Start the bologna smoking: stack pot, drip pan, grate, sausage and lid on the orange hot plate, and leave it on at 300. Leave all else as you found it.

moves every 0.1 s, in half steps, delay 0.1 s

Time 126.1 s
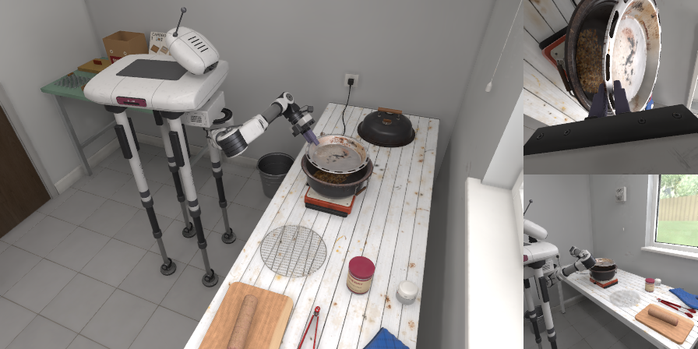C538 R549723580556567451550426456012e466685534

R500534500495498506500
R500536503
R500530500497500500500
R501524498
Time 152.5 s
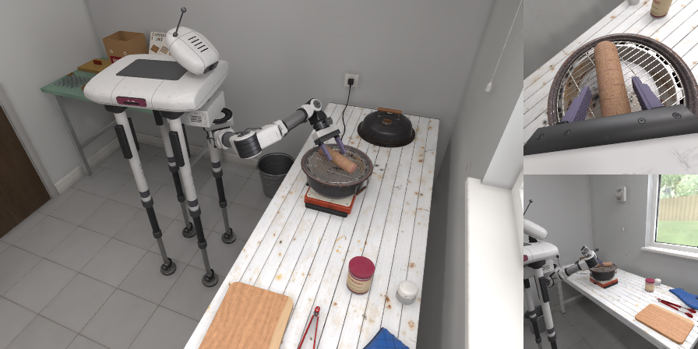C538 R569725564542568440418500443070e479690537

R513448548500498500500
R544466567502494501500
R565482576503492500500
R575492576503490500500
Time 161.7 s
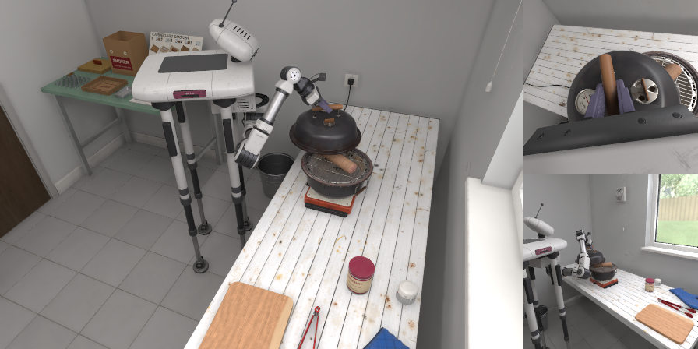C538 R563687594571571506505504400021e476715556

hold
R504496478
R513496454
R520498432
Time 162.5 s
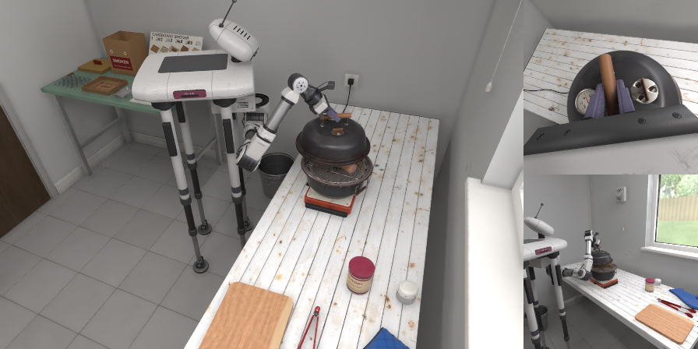C538 R570688571571570506506504400021e477720555

R513532447
R509542469
R503548487500500500500
R498546499
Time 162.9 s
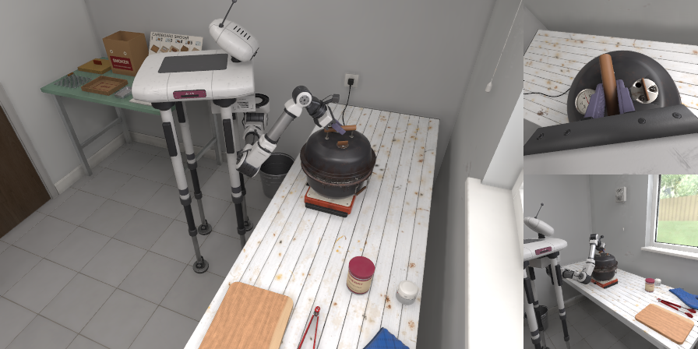C538 R573697563571570506505503400021e476728555

R497540500
R497532500
R499526502499500502523
R499512502
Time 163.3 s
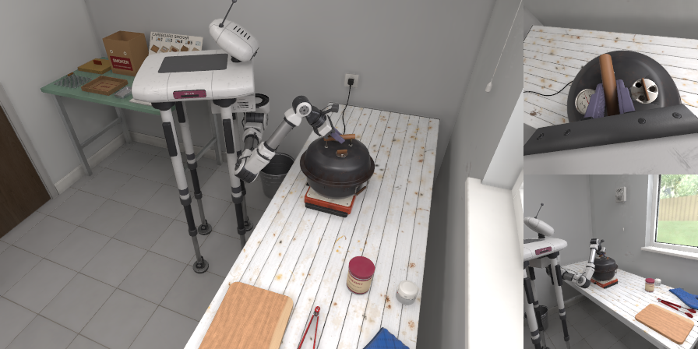C538 R573705563572570506505503400021e474734556

hold
hold
hold
R500502500500500500500
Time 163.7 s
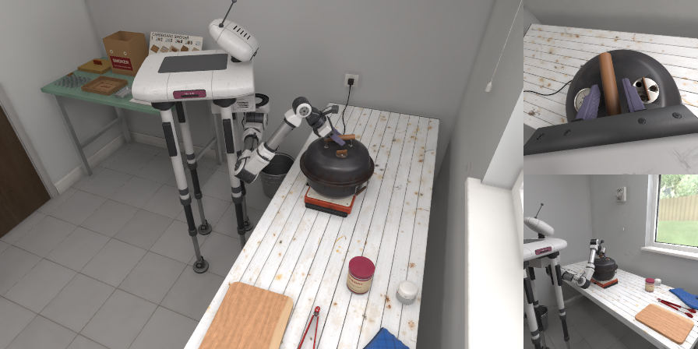C538 R573706564571570506505503400044e474735556

R500500500
hold
hold
R486486499
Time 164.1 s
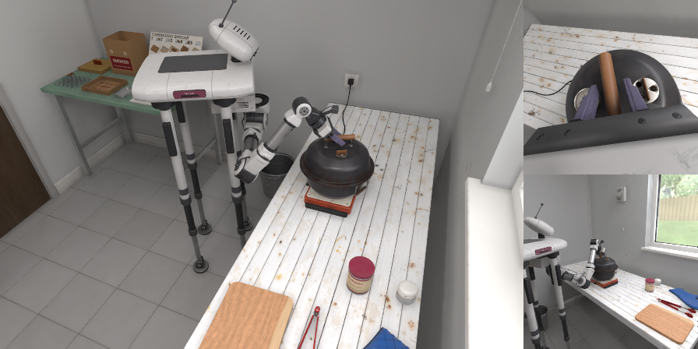C538 R573706564571570506505503400044e474735556

R471472498
R457458497
R452452496
R458454492e470464502
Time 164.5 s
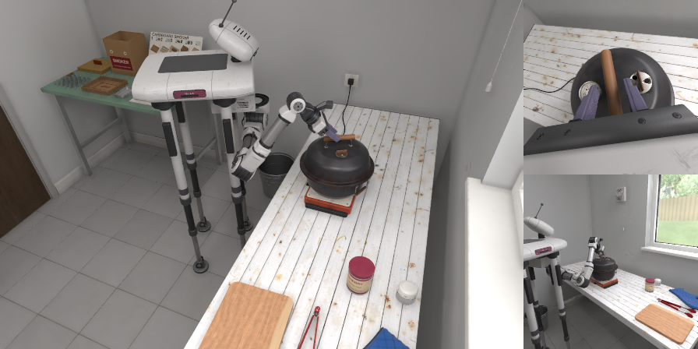C538 R564698563571570506505503400044e470730556

R469460491497498500500e464456505
R484476495
R496492499497500500500
hold
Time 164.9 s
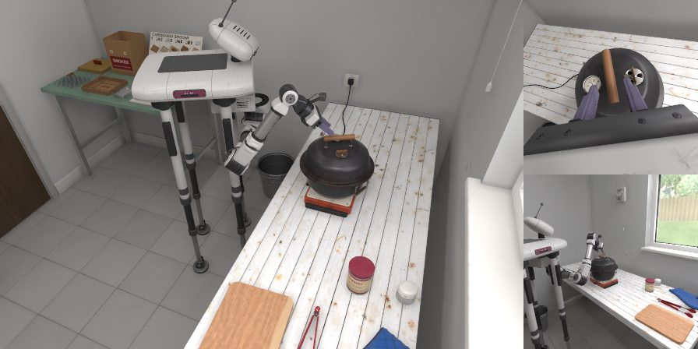C538 R560692562571570505506501400044e465724557

hold
R498498499 B499500500
B495500502
B487501505
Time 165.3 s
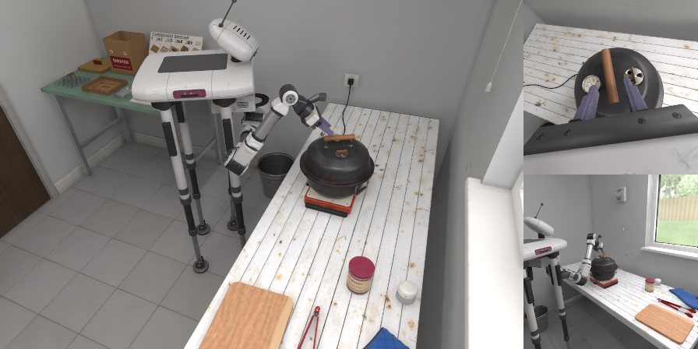C538 R560692562571571505506501400044e465724557

B477502509
B468503512
B460504516
B453505519
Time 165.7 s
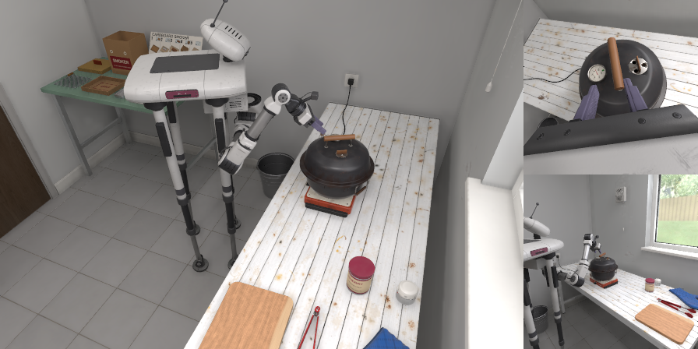C538 R549692567571571507509501400044e455724559

B446505522
B441505523
B437505525
B434505526
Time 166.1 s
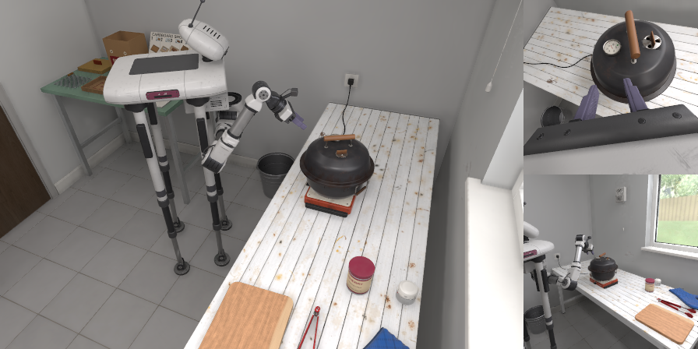C538 R529692578570570512516501401044e435724563

B432505527
B432506527
B433506527
B435505526
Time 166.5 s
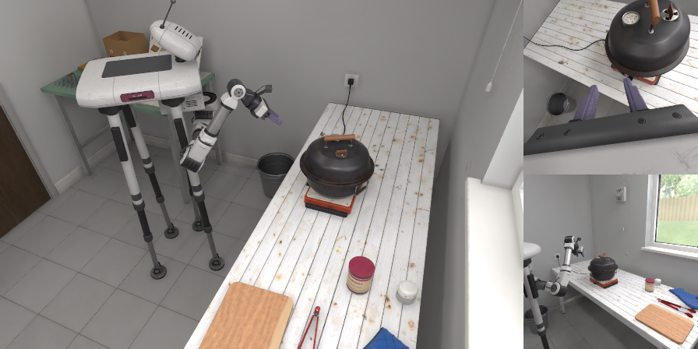C538 R504692588569570518524501403044e412724565

B439505525
B444505523
B450505520
B456504517
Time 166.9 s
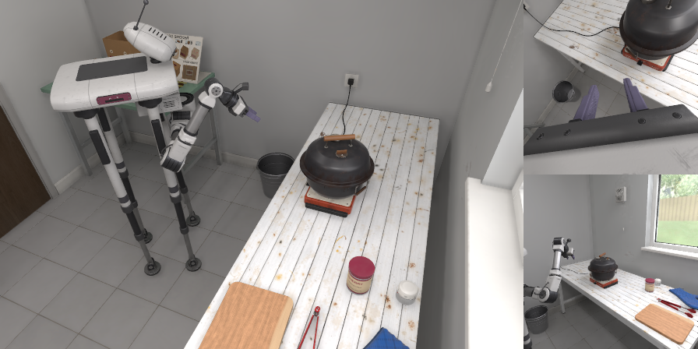C538 R482692595567570523531501405044e392724566

B464503514
B472502511
B482502508
B491501504
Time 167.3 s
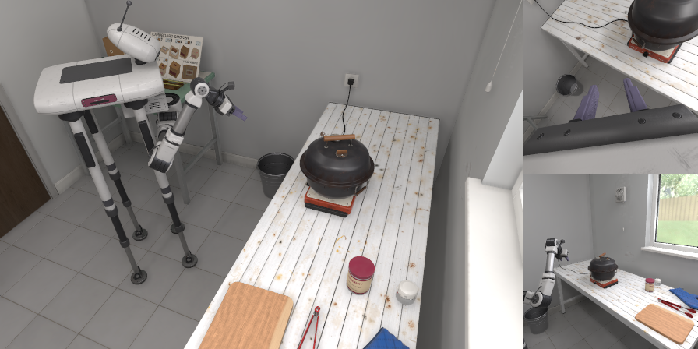C538 R471692597567570525535501406044e382724565

hold
hold
hold
hold
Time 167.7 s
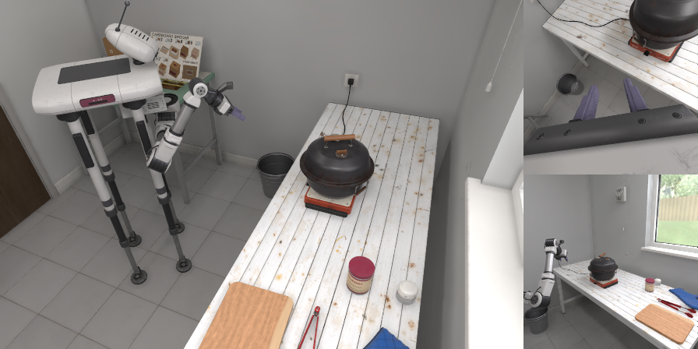C538 R471692597566570525535501406044e382724565

hold
R521510496493498499482
R543522493484496498500
R561540494474494495500
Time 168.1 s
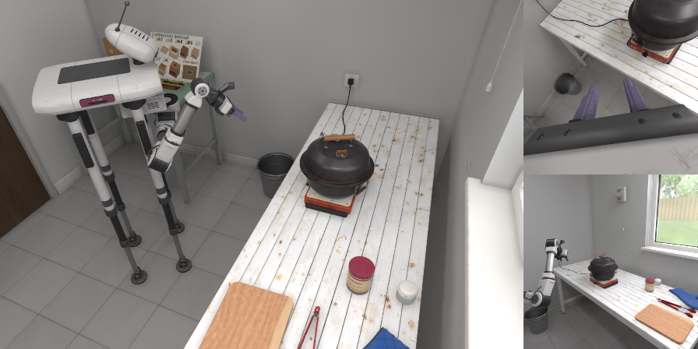C538 R475694596567571522536495407037e384724565

R567556492467494494500
R569566490463492492500
R567568489463492492500
R563572488462494493500
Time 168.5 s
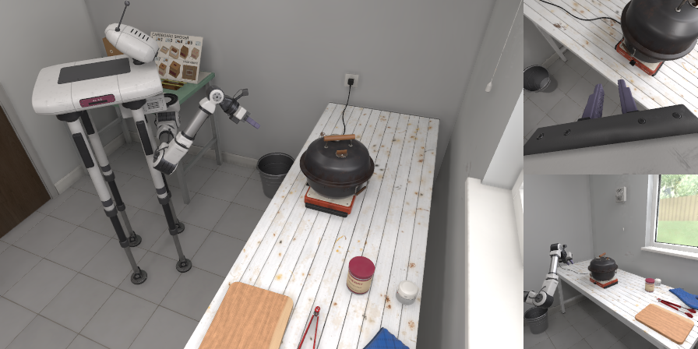C538 R488706595569572509540473412026e388727566

R558572487462494493500
R557574486463492492500
R555576485463492492500
R552578485463492492500
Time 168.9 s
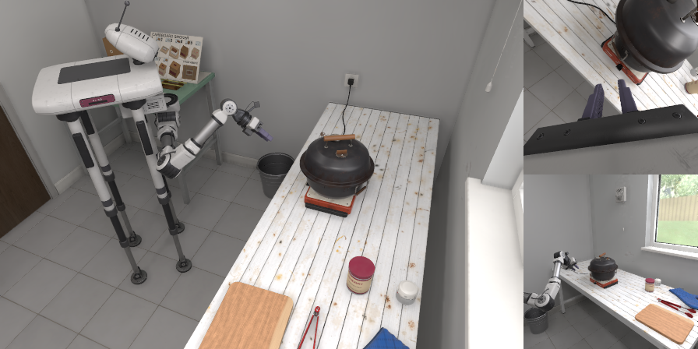C538 R503724591573568491542445428026e391734567

R549578485463494492500
R548578484462494493500
R548578484462492493500
R545580482463492492500
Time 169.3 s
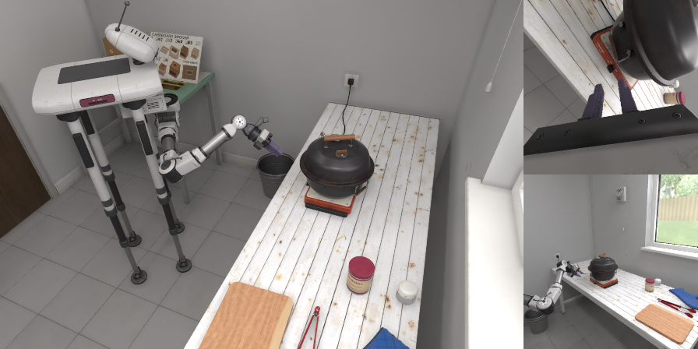C538 R514741588578559477542425449026e392742568

R542580482463492492500
R540578481463492492500
R536574480465494493500
R529558482472496493500
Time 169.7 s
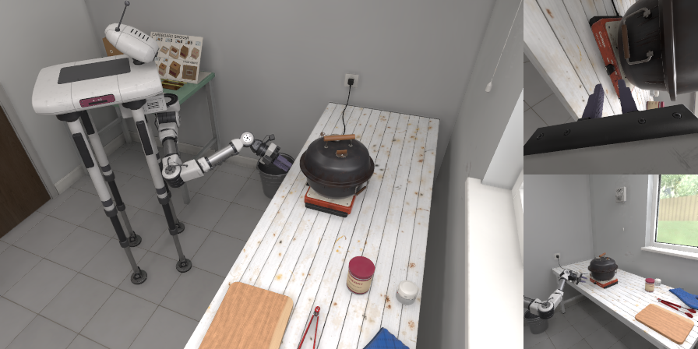C538 R523758583582547467540412474026e392751571

R521540486478496496500
R512522491
hold
R500500500500500500500
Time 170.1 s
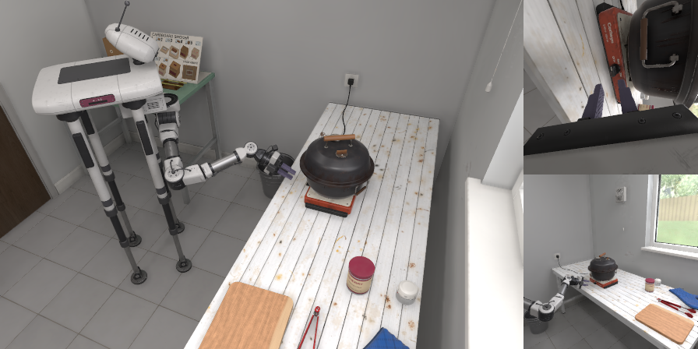C538 R526764582584542465538409484026e393754572

hold
hold
hold
R501498498
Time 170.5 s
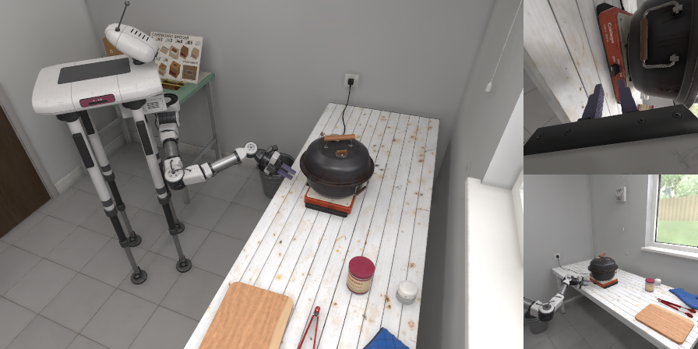C538 R526764582584542465538409484026e393754572

hold
hold
hold
R521504493
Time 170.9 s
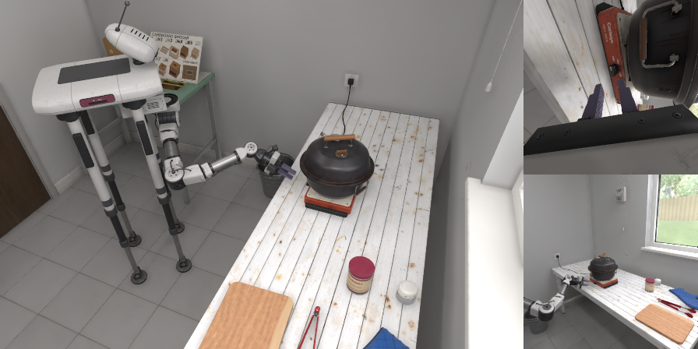C538 R526764581584542465538409484026e393753572

R539510485500502500500
R548516481
R546520480
R541520484
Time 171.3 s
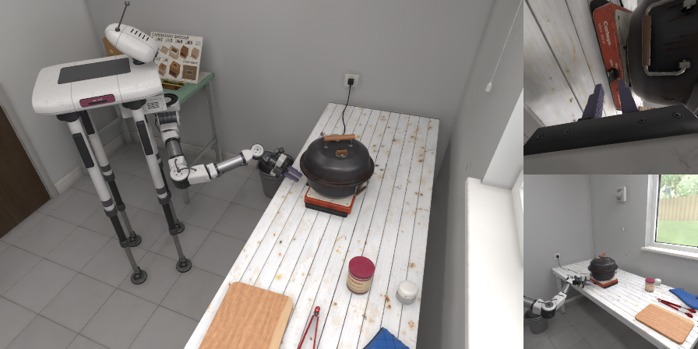C538 R536767578583542464538409483026e401753574

R534518486500500500497
R527514488
R520510490
R511506496
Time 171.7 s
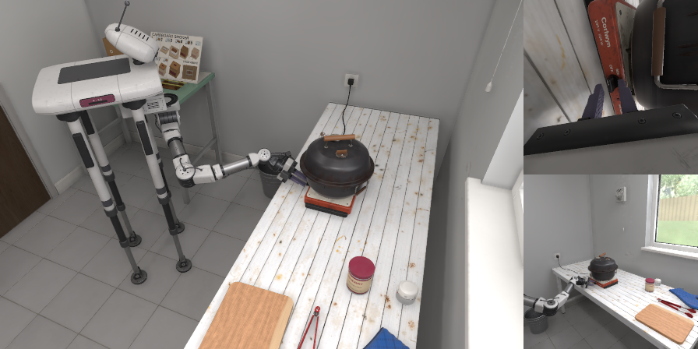C538 R542770575583542464538409483026e405753575

R504502498500502500497
R500500500500500500497
hold
R500500500500500500497
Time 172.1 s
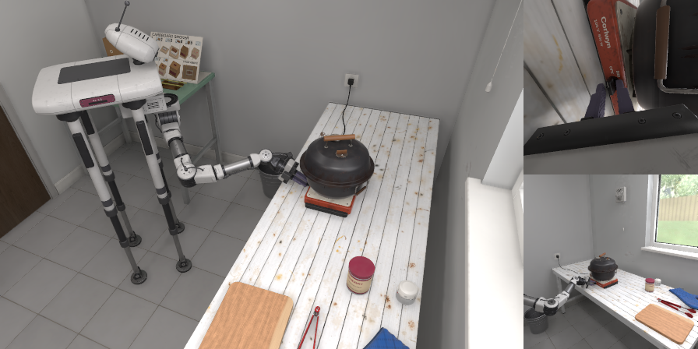C538 R542771575583542464538409483020e406754576

hold
R500500500500500500497
hold
R500500500500500500497
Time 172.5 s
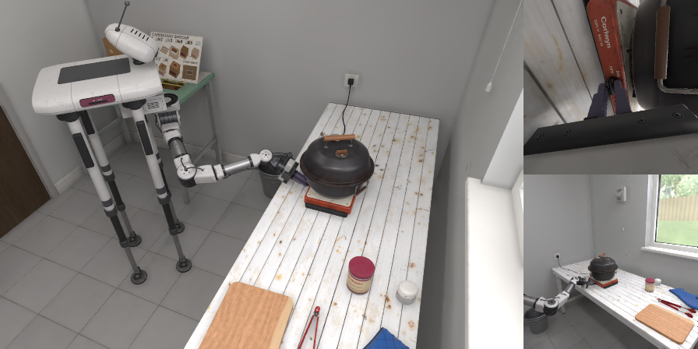C538 R543771575583542464538409483014e406754576

hold
R500498500498500499497
R500498500520510490500
R502498501555528475500
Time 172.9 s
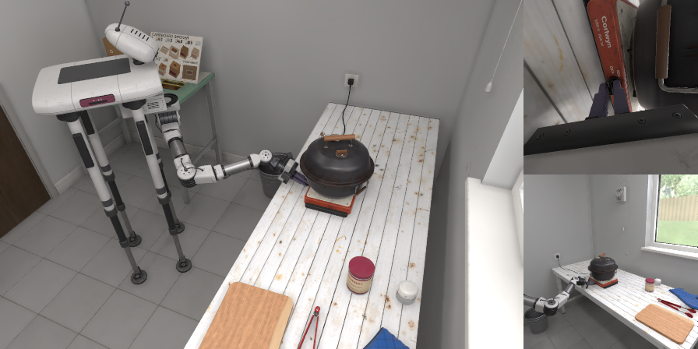C538 R542771575583542464535409477011e406756576

R502498501580540466500
R503500500588544462500
R504500501589546460500e513552538
R506500499588546462500e509518517
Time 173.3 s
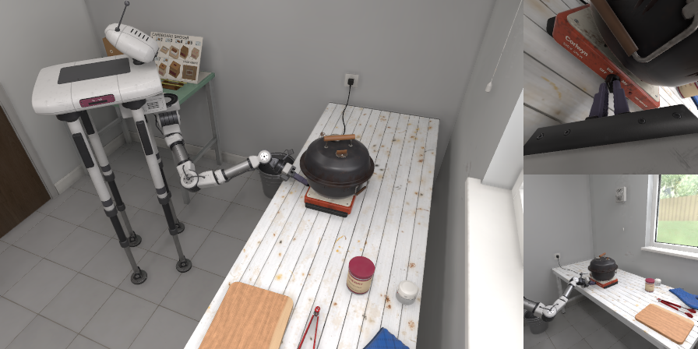C538 R542771575583542464502432427010e406769584

R506500499588546462500e508502506
R507500498589546460500e508502503
R507500498589546460497e506504505
R507500498589546460500e506504505
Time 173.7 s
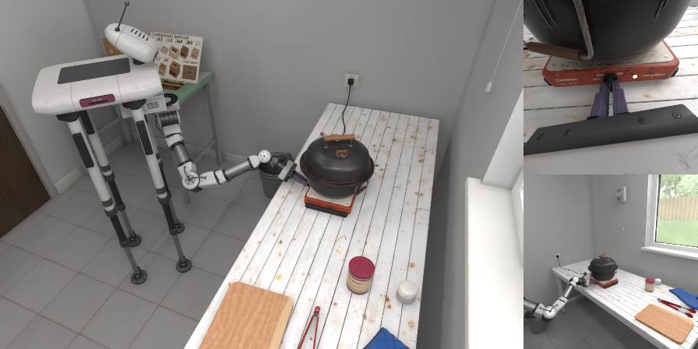C538 R542771575583542463461495408008e407772586

R506500499575538465500e505502504
R506502499552528475506e505502504
R504502498531518486517
hold
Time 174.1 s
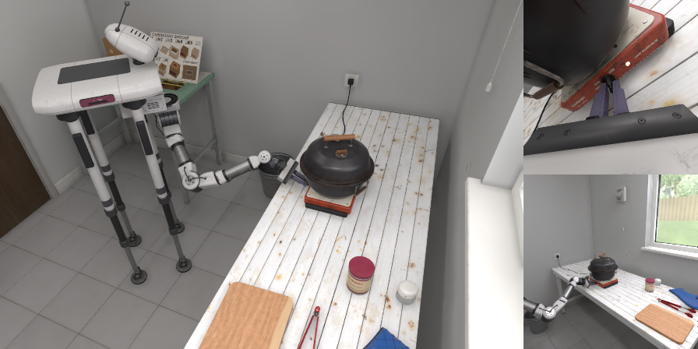C538 R542771575583543464446548431009e408773587

hold
hold
hold
hold
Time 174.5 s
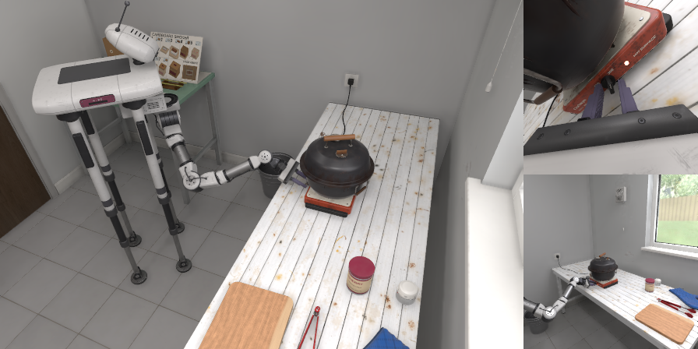C538 R543771575583543463445549432026e408773587

hold
hold
hold
R484488508
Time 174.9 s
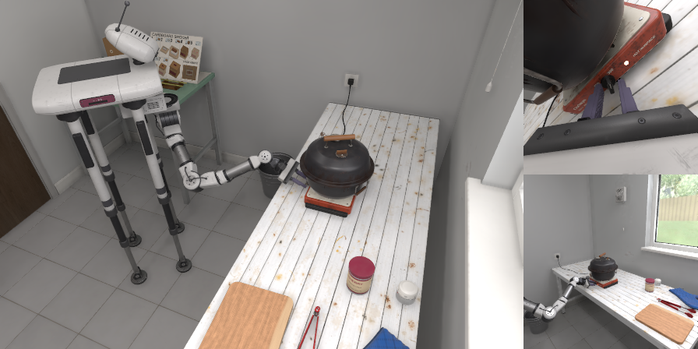C538 R542771575583543463445549433026e408773587

R469478514
R458470518e475502490
R451466520500500500540e470502489
R445462525501500498540e470504489
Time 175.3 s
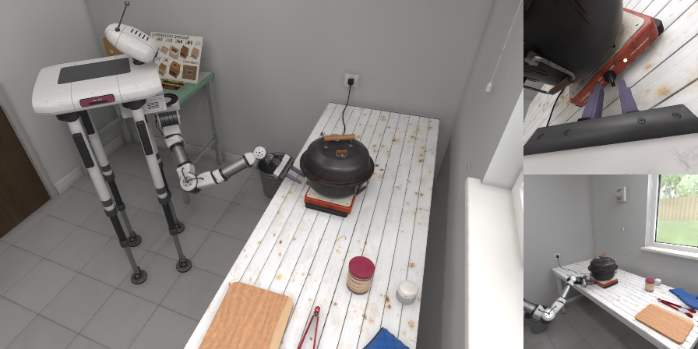C538 R535766578583543463445549432026e405774586

R442460526502500501540
R448464521502500501540
R459470516500500500532
R479486511
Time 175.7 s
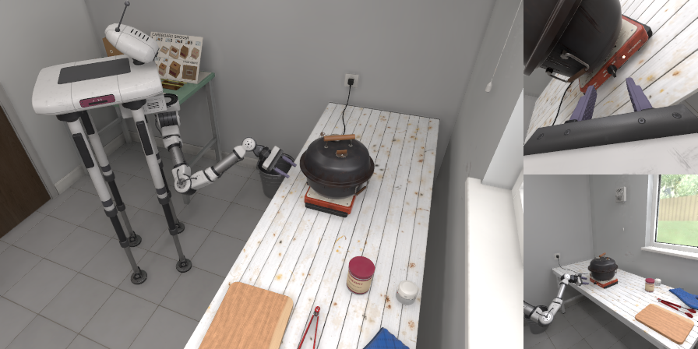C538 R523757583583543463445549433067e397775584

R493496502
hold
hold
hold
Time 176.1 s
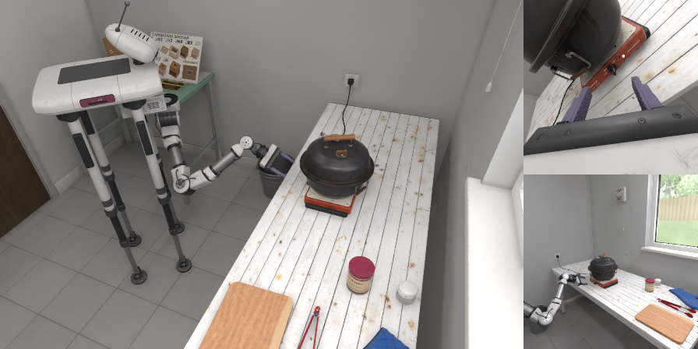C538 R522756584583543463445549433070e397775584

hold
hold
hold
hold
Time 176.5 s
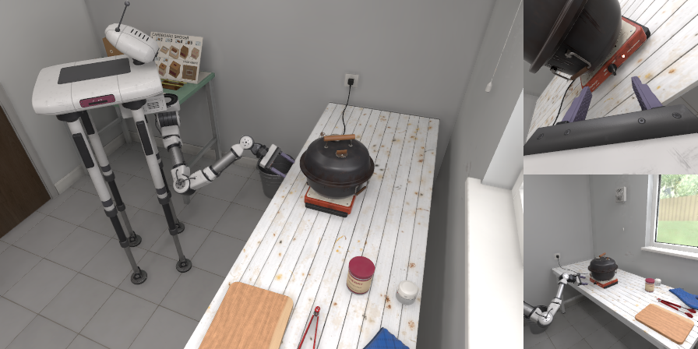C538 R522756584583543463445549433070e397775584

hold
hold
hold
hold
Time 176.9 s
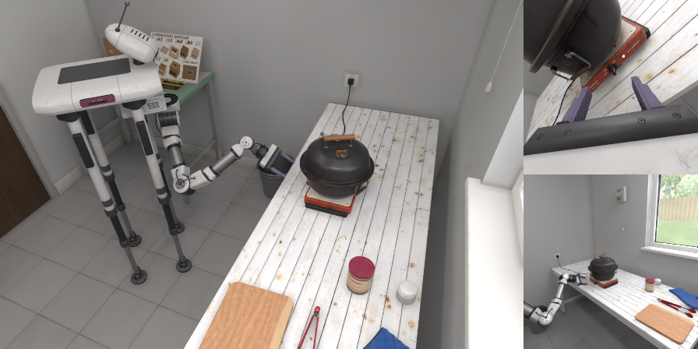C538 R522756584583543463445549433070e397775584

hold
hold
hold
hold
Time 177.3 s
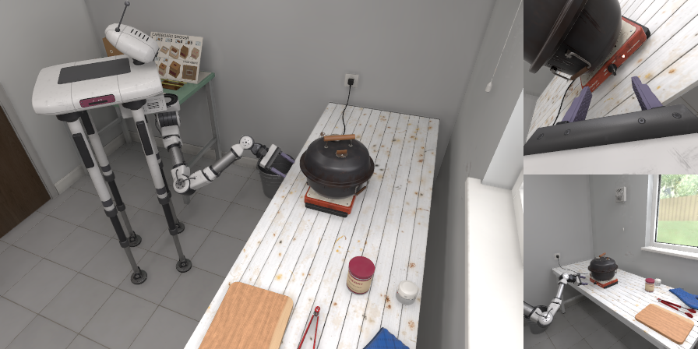C538 R522756584583543463445549433070e397775584

done
